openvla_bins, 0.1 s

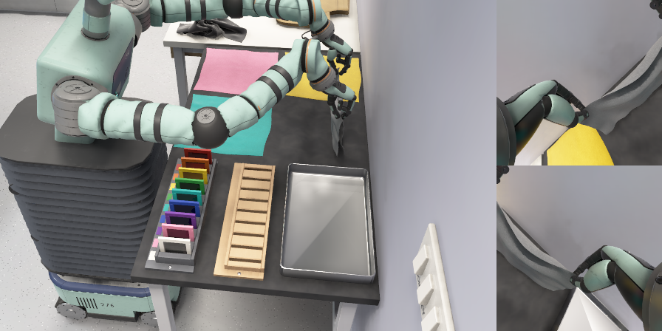R 231 -127 1320, 0 72 69, 100 7 -7, 0, tips 13 36 102, 14 48 104, 6 38 53. L 252 -264 1461, 0 72 69, -99 -7 8, 0, tips 14 -36 102, 14 -48 104, 5 -38 53. Base. Camera 973, 0 -72 -70

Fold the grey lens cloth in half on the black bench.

128 127 127 128 128 128 1 128 128 128 128 128 128 128 128 128 128 127 127 128 128 128 0 128 128 128 128 128 128 128 128 128 128 128 128
